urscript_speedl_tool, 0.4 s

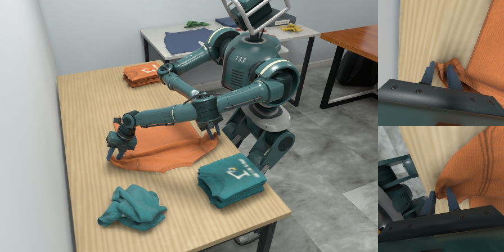R 118 815 1099, 32 94 12, -88 34 -33, 26. L -314 814 937, -47 88 -5, 82 45 34, 30. Base. Camera 1619, 0 57 82, 100 0 0

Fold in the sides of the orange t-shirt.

speedl(in_tool([0.000, -0.008, 0.000, 0.00, 0.00, 0.00]), a=5) # right
rq_move(162) # right
speedl(in_tool([0.000, -0.013, 0.002, 0.00, 0.00, 0.00]), a=5) # left
rq_move(162) # left
set_base([0.000, 0.000, 0.000])
